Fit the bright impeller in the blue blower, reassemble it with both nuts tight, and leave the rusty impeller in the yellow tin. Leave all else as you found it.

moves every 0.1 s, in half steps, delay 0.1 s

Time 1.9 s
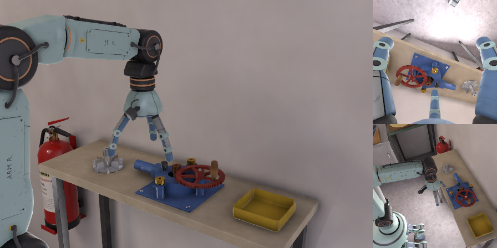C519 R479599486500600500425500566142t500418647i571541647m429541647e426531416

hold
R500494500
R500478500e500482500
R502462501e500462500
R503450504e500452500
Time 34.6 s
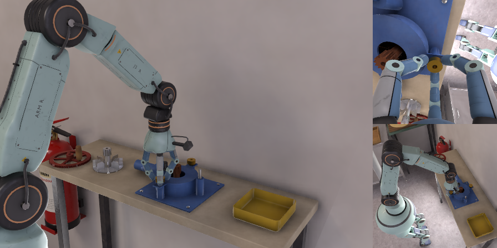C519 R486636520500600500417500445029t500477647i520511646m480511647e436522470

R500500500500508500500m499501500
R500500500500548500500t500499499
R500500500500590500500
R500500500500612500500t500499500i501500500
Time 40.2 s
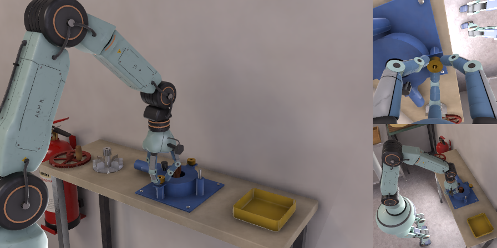C519 R486636520500600500406500465022t500481646i517510646m484510646e436522470

R500500500500472500500t500499500i501500500m499501500
R500500500500490500500t500497500i502501500m498502500
Rt500496500i503502500m497502500
hold
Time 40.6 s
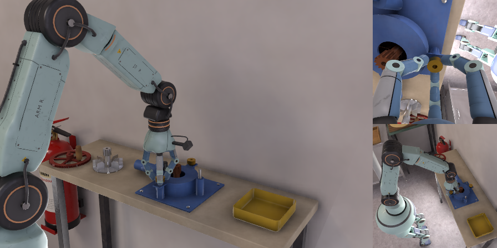C519 R486636520500600500417500445027t500478647i519511646m482511647e436522470

Ri501501500m497502500
R500500500500508500500t500499500i501500500
R500500500500548500500i501500500
R500500500500590500500t500499500m499500500
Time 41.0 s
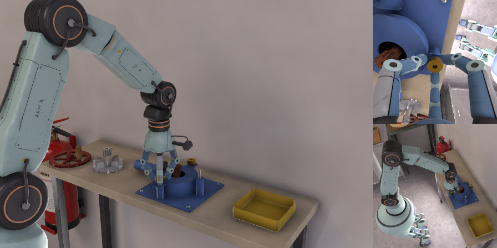C519 R486636520500600500413500451032t500476647i520512646m479513647e436522470

R500500500500610500500
R500500500500614500500
R500500500500616500500
R500500500500614500500
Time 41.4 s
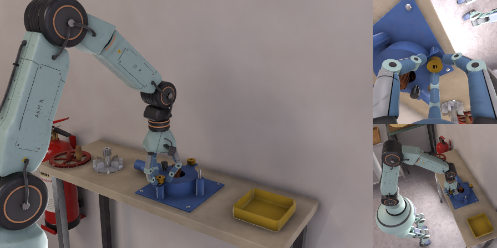C519 R486636520500600500405500530033t500475647i521512646m478512647e436522470

R500500500500614500500
R500500500500612500500
R500500500500614500500
R500500500500614500500
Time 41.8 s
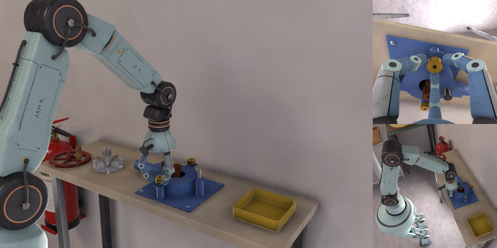C519 R486636520500600500460500592033t500475647i521512646m478512647e436522470

R500500500500614500500
R500500500500614500500
R500500500500614500500
R500500500500612500500
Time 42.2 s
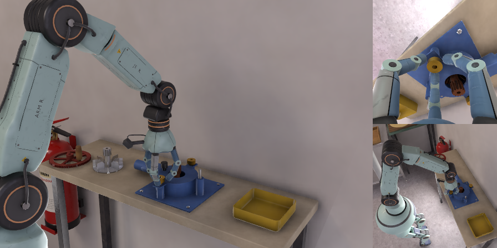C519 R486636520500600500544500590033t500475647i521512646m478512647e436522470

R500500500500614500500
R500500500500616500500
R500500500500614500500
R500500500500614500500
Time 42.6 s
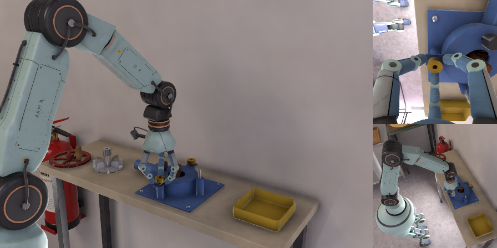C519 R486636520500600500596500526033t500475647i521512646m478512647e436522470

R500500500500614500500
R500500500500614500500
R501500498501614498500
R500500500501616498500t500505500i496498501m505497500
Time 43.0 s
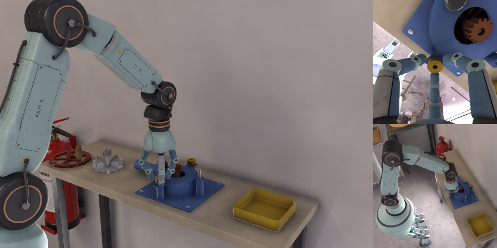C519 R486636520500600500583500444033t500475647i521512646m478512647e436522470

R500500500500614500500
R500500500500604500500t500505500i496498500m505497500
R500500500500564500500t500503500i495497500m505497500
R500500500500524500500t500500499i494497499m501499499
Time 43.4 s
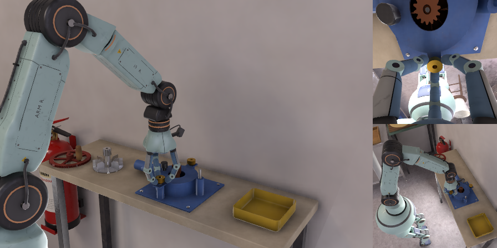C519 R486636520500600500519500402025t500479647i518510647m482510647e436522470

Rt500506497i492496496m507495496
R500500500t500512495i486493492m514491492
R500500500500492500500t500512495i486493492
R500498500500452500500
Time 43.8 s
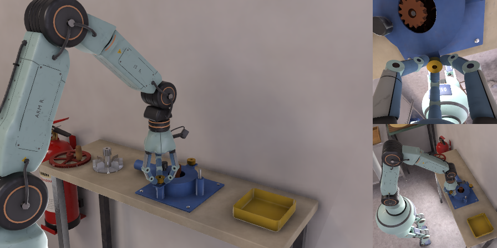C519 R486636520500600500515500401022t500481646i516509647m484510647e436522470

R500498500500410500500
R498498499500390500500
R498498499500386500500t500512495i486491492m516491491
R498498499500384500500t500514494i484490490m518490490
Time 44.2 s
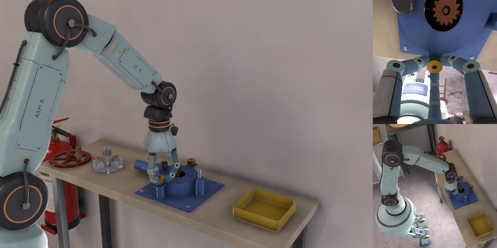C519 R486636520500600500572500431022t500481646i516510647m483509647e436522470

R498498499500384500500t500515493i482489489m520489489
R500498500500386500500
R500498500500386500500
R500498500500386500500
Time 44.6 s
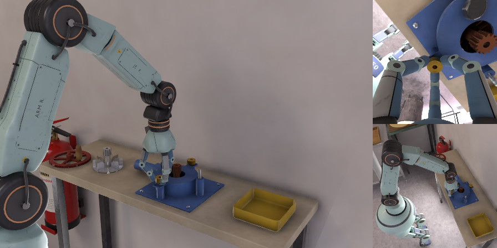C519 R486636520500600500600500510021t500481646i516510646m484509646e436522470

R500498500500386500500
R500498500500386500500
R500498500500386500500
R500498500500384500500
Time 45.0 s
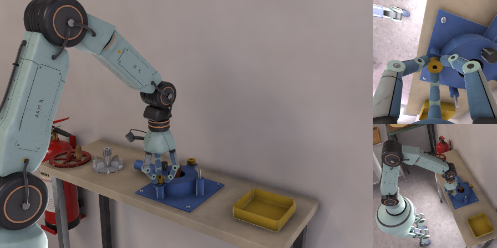C519 R486636520500600500558500582021t500481646i516510646m484509647e436522470

R500498500500386500500
R500498500500386500500
R500498500500386500500
R500498500500384500500
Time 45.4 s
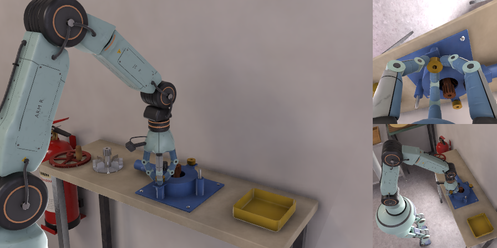C519 R486636520500600501476499597021t500481646i516510646m484509647e436522470

R500498500500386500500
R500498500498386499500
R500498500500386500500
R500498500500386500500
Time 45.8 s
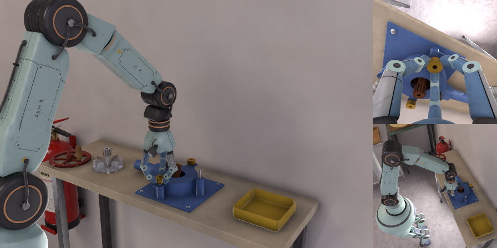C519 R486636520500600500411500545021t500481646i516510646m484509647e436522470

R500498500500386500500
R500498500500386500500
R500498500500394500500
R500494500500434500500i482488489
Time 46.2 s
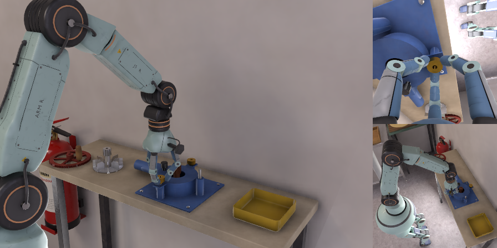C519 R486636520500600500407500463021t500481646i516510646m484509647e436522470

R500492500500476500500
R500492500
hold
hold
R500500500
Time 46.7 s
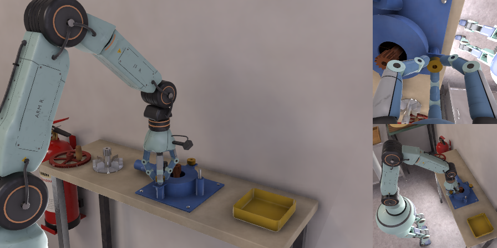C519 R486636520500600500416500445021t500481646i516509647m484509647e436522470

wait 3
Rt500509496i489492494m512493494
Rt500501499i498499499m502499499
Rt500498500i501501500m499501500
Rt500496500i503502500m497502500
Rt500496500i504502500m496502500
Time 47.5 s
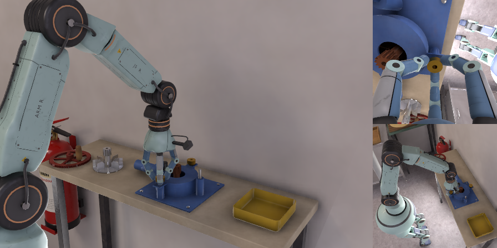C519 R486636520500600500416500446025t500479646i518511647m482511647e436522470

hold
hold
hold
R498498499500518500500
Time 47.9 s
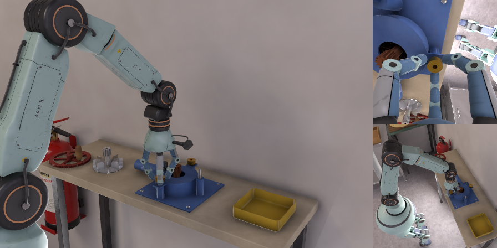C519 R486636520500600500416500445032t500476646i521512647m479512647e436522470

R500496500500562500500
R500496500500598500500t500499500
R500498500500612500500
R500500500500616500500
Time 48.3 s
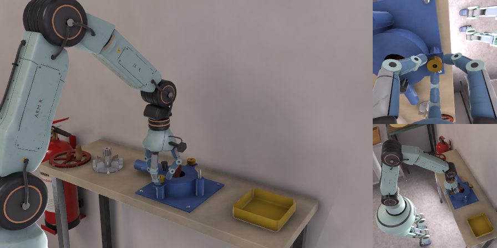C519 R486635519500600500400500494033t500475646i521512647m479512647e435521470

R500502500500616500500
R500502500500616500500
R500502500500614500500
R500502500500614500500
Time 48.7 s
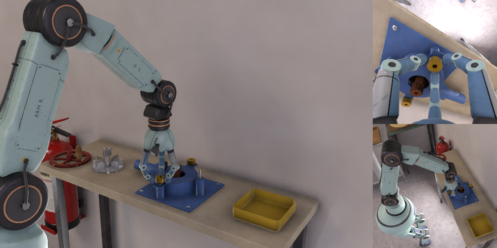C519 R486635519500600500431500572033t500475646i521512647m479512647e435522470

R500502500500616500500
R500500500500616500500t500505500i495497499m506497499
R500500500500614500500
R500502500500596500500t500505500i495497500
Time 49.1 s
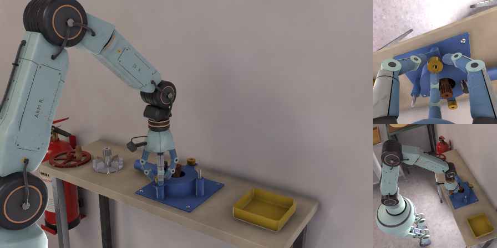C519 R486636519500600500511500599028t500477646i519511647m481511647e435522470

R500502500500552500500t500505500i500501500m500499500
R500500500500516500500t500501499i498499499m502498499
Rt500506497i490494495m510493495
Rt500512494i483490491m517490491
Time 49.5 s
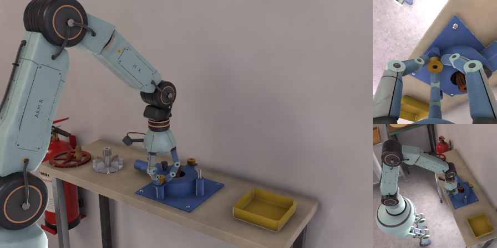C519 R486636519500600500544500590024t500480646i518510647m483511647e435522470

R500500500500482500500t500514493i481489489m519489489
R500500500500438500500
R500498500500400500500i482490490
R500498500500388500500t500512495i484491491m516491491
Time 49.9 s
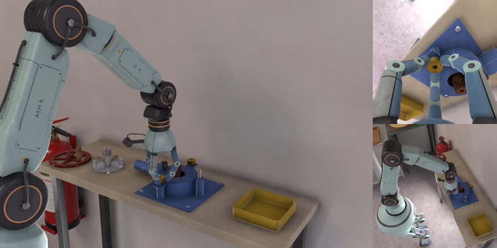C519 R486636520500600500514500599021t500481646i517509646m484510646e435522470

R500500500500386500500t500513494i482491490m518490490
R500500500500384500500
R500500500500384500500
R500500500500384500500
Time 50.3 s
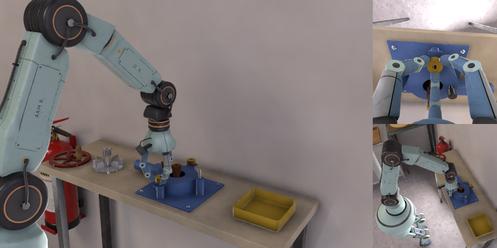C519 R486636520500600500434500575021t500481646i517509646m484510646e435522470

R500500500500386500500
R500498500500386500500
R500498500500384500500
R500500500500384500500
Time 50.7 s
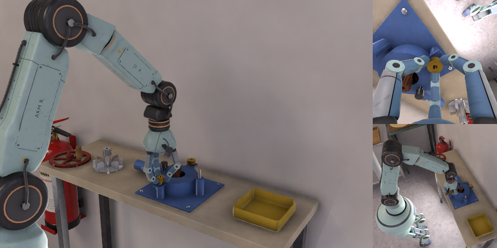C519 R486636520500600500400500499021t500481646i517509646m484510646e436522470

R500500500500402500500
R500494500500446500500
R500492500
Rt500510496i486493493m514493493
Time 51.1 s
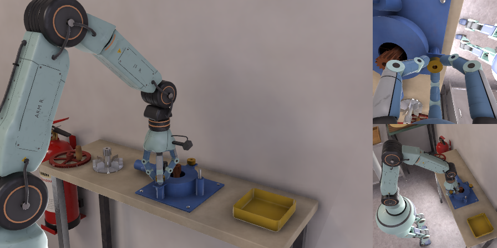C519 R486635520500600500416500445021t500481646i517509646m484510646e435522470

R500498500500500500500t500509497i487494494m513493494
hold
Rt500509496
R498494499
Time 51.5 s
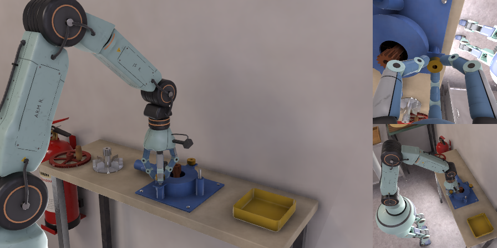C519 R486635520500600500416500445022t500481646i517509646m484510646e435521470

R498480499
R494470506500512500500
R483468515500542500500
R468476527500572500500
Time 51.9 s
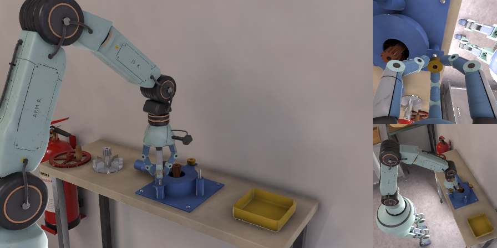C519 R485630520500600500412500452022t500481646i517509646m484510646e433520468

R457498536500594500500t500510495i485492492m515492492
R448516542500606500500t500512495i483491491m517491491
R448526542500610500500t500513493i481490489m519490489
R453528538500610500500
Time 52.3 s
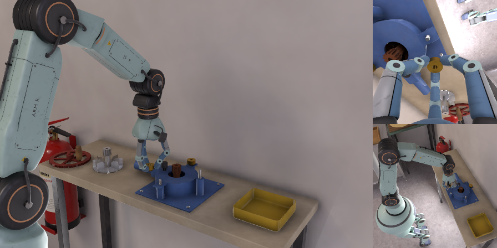C519 R475630529500600500402500521021t500481646i517509646m484510646e431521471

R456528538502612501500t500513494
R456530538502608501500
R458532534502602501500
R462532532500594500500
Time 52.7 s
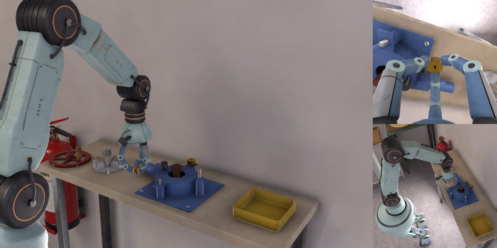C519 R466637537500600500448500585021t500482646i517509646m484510646e431523477

R467534528500580500500
R473536523502568501500
R481536514502552501500
R489534509502538501500
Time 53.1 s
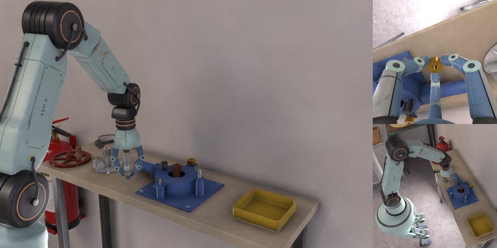C519 R459645543500600500502500600021t500482646i517509646m484510646e431526483

R495524504502520501500
R497514501t500508496i488494494m511494494
R500504500500500500500t500501499i498499499m502499499
Rt500498500i501501500m499501500
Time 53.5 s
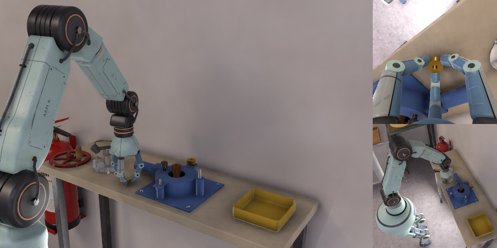C519 R458650543500600500515500599022t500481646i517509646m484510646e432527485

Rt500496500i503502500m497502500
Rt500492500i507504500m493504500
Rt500492501i507504500m492504500
Rt500495501i505503500m494502500
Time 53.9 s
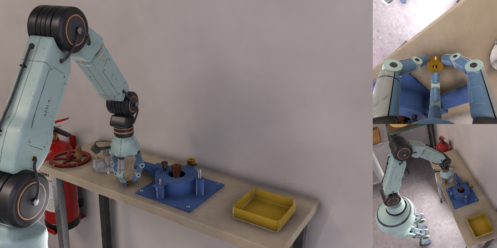C519 R458649544500600500515500599034t500475646i522512646m479513646e432527485

hold
hold
hold
R500484500
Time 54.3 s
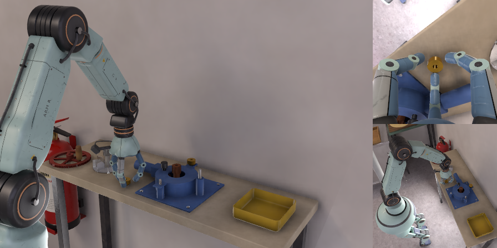C519 R458649544500600500515500599042t500471647i525514646m475515646e432527485

R503464499500504500500
R518438502500520500500
R538418508500540500500
R566416513500562500500
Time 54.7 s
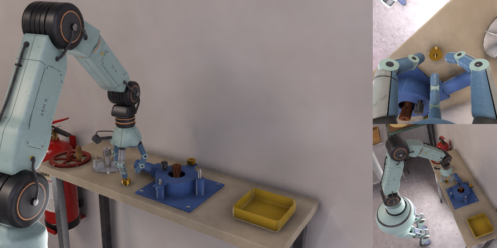C519 R462637544500600500530500595042t500471647i525514646m475514646e431524480

R592428518500578500500
R610452523498590499500
R618476525498594499500
R619492524500590500500
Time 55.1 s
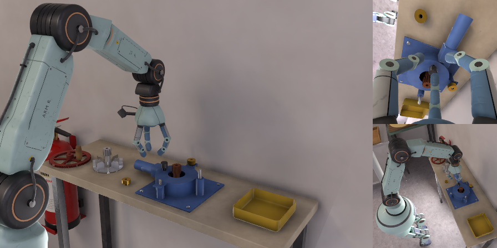C519 R484625548500600500581500559042t500471647i525514646m475514646e438528483

R615498521501580498500
R598500519501562498500
R577500515501542498500
R555500510499526497500
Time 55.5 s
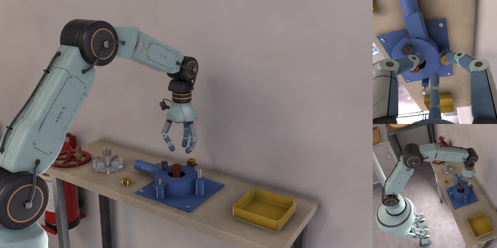C519 R506625552499600500599501514042t500471647i525514646m475514646e450537490

R532500507499512497500
R512500503500504500500
R504500501
R500500500
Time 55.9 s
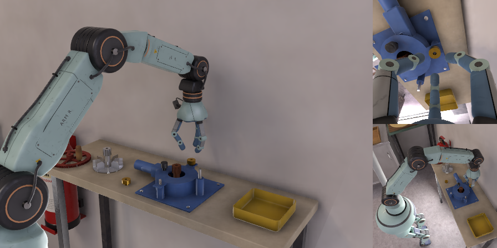C519 R510625553499600500600501508042t500471647i525514646m475514646e453539491

hold
hold
hold
R499514502t500502499i498499499m502499499
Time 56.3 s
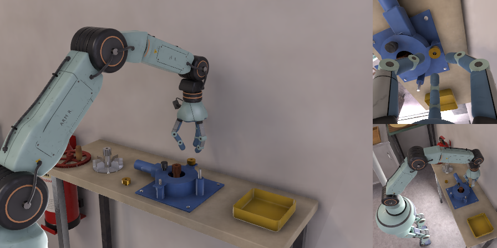C519 R510625553499600500600501509042t500471647i525514646m475514646e453539491

R499528502t500507498i491495497m508495497
R499542502t500503499i497499499m503498499
R499550502t500507498i492496497m508495497
R498542499t500500501i499500501m500500501
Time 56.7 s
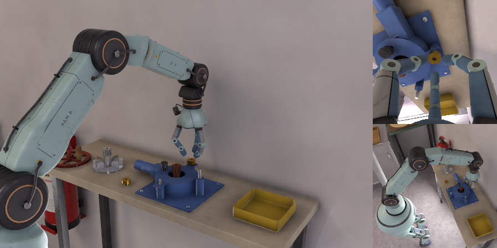C519 R510633553499600500600501509030t500477645i520511644m480511644e454541493

R500526500t500497501i503502502m497502502
R500512500t500495502
hold
hold
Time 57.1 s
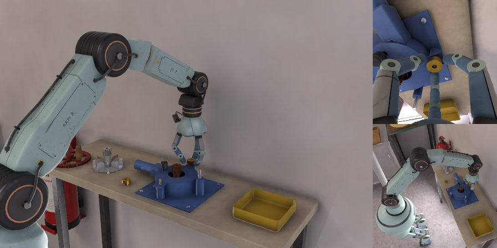C519 R510637553500600500600500509036t500474647i522513646m478513646e455542494

Rt500505500i497498500m503498500
R500502500
Rt500506500i496498500m504498500
Rt500505500i496498500m504498500
Rt500503500i496498500m504498500
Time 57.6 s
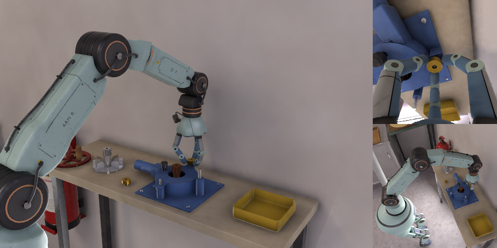C519 R510637553499600500600501509027t500479647i519511646m481511646e455542494

Rt500500499i496498500m501499500
Rt500504499i498498499m503498499
Rt500510496i491494495m510494495
Rt500513495i487493493m514492493
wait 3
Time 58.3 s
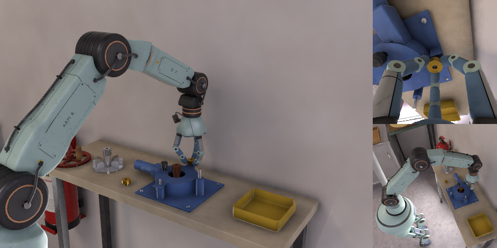C519 R510637553499600500600501509022t500481647i516509646m483510646e455542494

R500500500500456500500
R500500500500410500500
R500498500500392500500t500512494i488492493m514492493
R503498499500390500500t500514494i486490492m516491492
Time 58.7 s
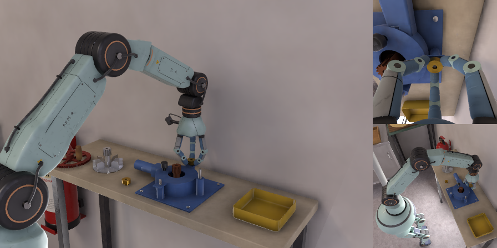C519 R510637553500600500582500558022t500481647i516510646m483509646e455542494

R503500499500390500500t500515493i484489491m517490490
R500500500500390500500i483489490m518490490
R500498500500390500500t500516492
R502498501500392500500
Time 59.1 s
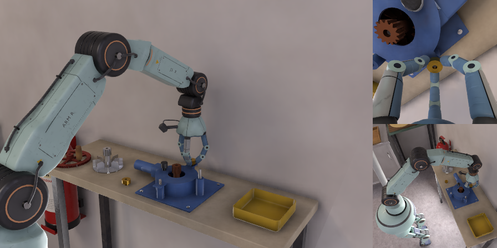C519 R510637553500600500513500599021t500481647i516510646m483509646e454542494

R502498501500390500500
R502498501500390500500
R502498501500390500500
R500498500500392500500
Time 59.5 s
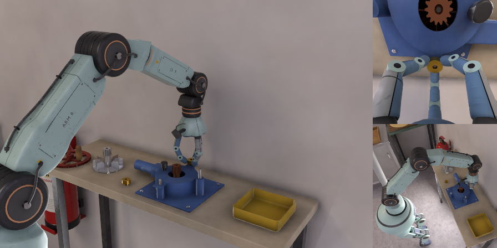C519 R510637553500600500436500577021t500482646i516510646m484509646e454542494

R500498500500390500500
R502498501500390500500
R500498500500390500500
R500498500500392500500
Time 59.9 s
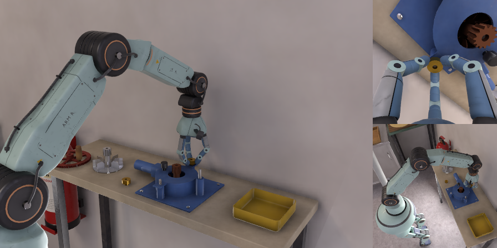C519 R510637553500600500400500506021t500482646i516510646m483509646e454542493

R500498500500394500500
R500498500500404500500t500511495i487491493m514492493
R500498500500438500500t500504499i496497498m505497498
R500498500500472500500t500499500i501500500m499500500
